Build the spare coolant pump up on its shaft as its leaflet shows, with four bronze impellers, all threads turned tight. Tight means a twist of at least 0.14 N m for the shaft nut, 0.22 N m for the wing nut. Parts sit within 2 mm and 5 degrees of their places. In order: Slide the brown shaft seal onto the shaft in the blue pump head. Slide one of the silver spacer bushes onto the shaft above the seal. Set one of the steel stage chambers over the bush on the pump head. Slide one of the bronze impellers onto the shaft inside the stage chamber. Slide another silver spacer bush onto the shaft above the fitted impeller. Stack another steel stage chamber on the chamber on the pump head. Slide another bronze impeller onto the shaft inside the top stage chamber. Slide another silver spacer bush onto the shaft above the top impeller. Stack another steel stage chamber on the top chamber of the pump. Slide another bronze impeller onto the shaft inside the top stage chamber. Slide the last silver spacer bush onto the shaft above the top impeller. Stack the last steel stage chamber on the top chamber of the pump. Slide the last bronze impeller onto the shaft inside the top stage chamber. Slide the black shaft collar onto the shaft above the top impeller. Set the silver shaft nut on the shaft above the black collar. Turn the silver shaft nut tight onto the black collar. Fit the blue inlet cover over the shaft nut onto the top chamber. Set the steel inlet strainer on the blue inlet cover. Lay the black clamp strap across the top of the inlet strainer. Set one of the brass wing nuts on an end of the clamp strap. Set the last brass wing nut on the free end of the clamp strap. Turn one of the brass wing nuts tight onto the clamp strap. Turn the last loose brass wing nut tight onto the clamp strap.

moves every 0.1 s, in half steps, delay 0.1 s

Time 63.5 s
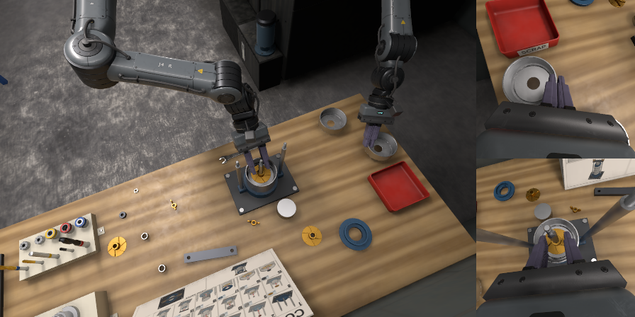C565 R504674321524576440407500463033e415597354 L595694345490577437401500516005e604604456

R449500541501494502500 L452456499
R434514515501492502500 L438456498500504500500
R425520483500492500500 L429454497
R418522460500492500500 L428450496
R412522449500494500500 L426450497499504498500
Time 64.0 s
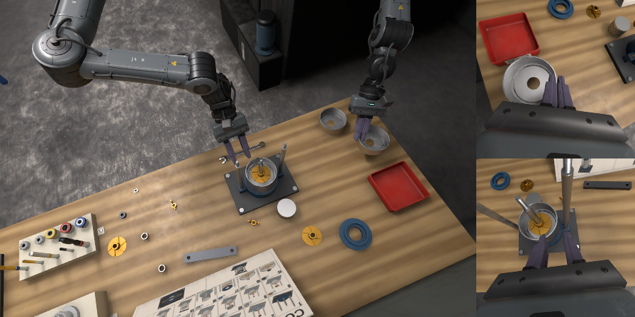C565 R489675326527577442409500458033e400596354 L581683345489577437402500517005e605601457

R411520445500494500500 L429450497
R414522445500492500500e414492529 L429452497500504500500
R412522443500494500500e425492530 L429450497500504500500
R412520443500494500500e432498532 L429450497
R412520446500494500500e442500531 L429450497499502498500
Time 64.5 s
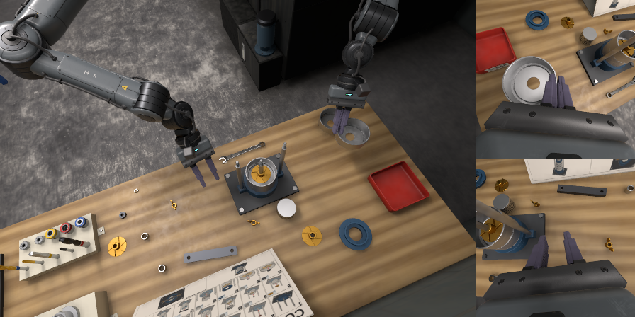C565 R465681311530577444412500453033e375594361 L561669344487577437402500520005e604597452

R411522445499494498500e449500530 L428452499500504500500
R412520443499492498500e455498528 L428450499500504500500
R411522445500492500500e469502522 L431450499
R411520445500494500500e476504518 L438456498499504498500
R412522446500494500500e482502513 L445462497
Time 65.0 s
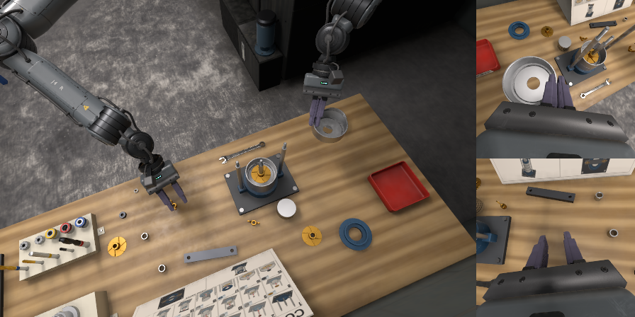C565 R438687294534577446416500446033e361594369 L540655344485577438403500523005e600591441

R415522446500494500500 L455468499e482480470
R420518450500496500500e495512504 L465474499
R431514456500496500500e495510507 L477480498500502500500
R444516469500496500500 L487492500
R465508477 L494492500
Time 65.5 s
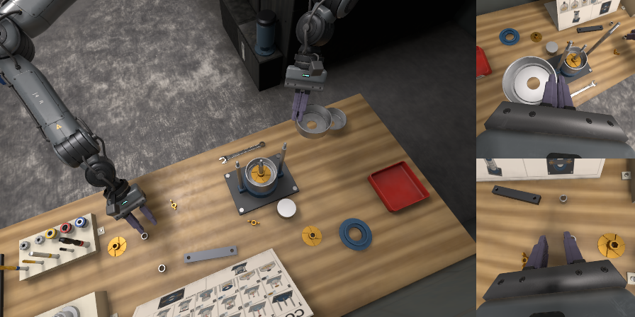C565 R417692280537577448418500442033e360596371 L530648343484577438403499524005e597588435

R480506486
R491502492500500500500 L500498500499500498500
hold
hold
hold
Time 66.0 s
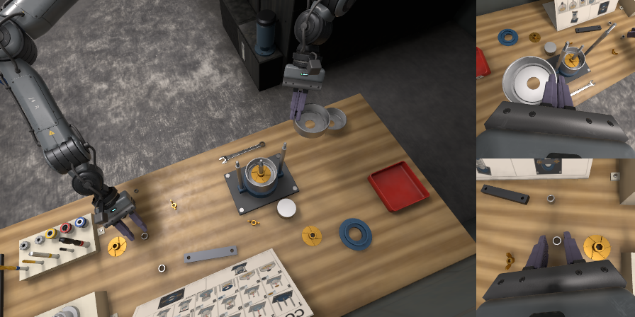C565 R413694277538577448419500442033e360597370 L529648343484577438403500524005e596588435

R506508495
R509516489
R511528488 L503498500
R508538488
R505534493
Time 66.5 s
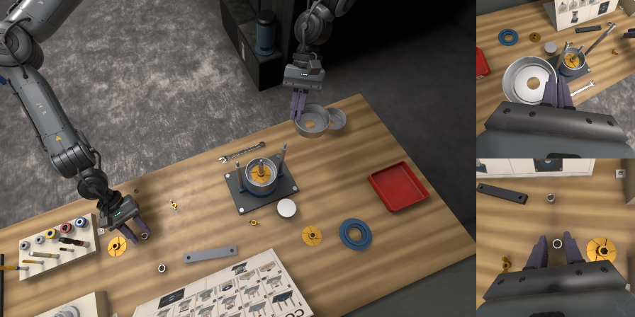C565 R414698275538577448419500442033e363599368 L529648343484577438403500524005e596588435

R500522497
R499510498
hold
hold
R502498499500500500467
hold
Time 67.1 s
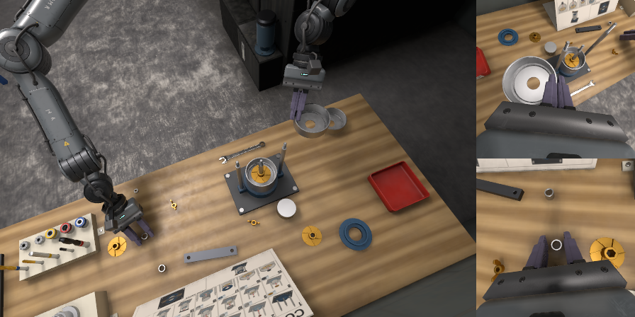C565 R415703275538577448419500442033e366603367 L529648343484577438403500524005e596588435

hold
R500500500
hold
hold
R500498500
R500488500
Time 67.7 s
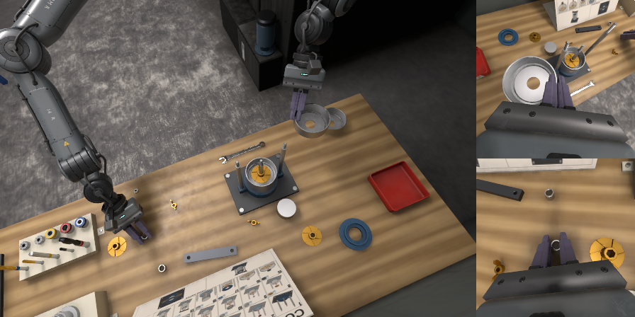C565 R415702275538577448419500442020e366603367 L529648343484577438403500524005e596588435

R504474499
R520458502
R538448507500498500500
R564444514
R582444516
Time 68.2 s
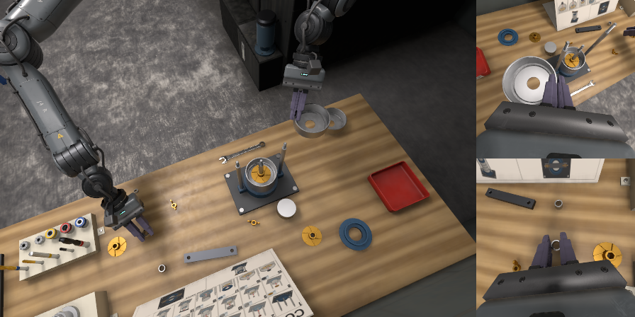C565 R423691277538577448419500441020e364597368 L529648343484577438403500524005e596588435

R591444517e515470487
R592446519500498500500
R589446518
R591444520
R591446520
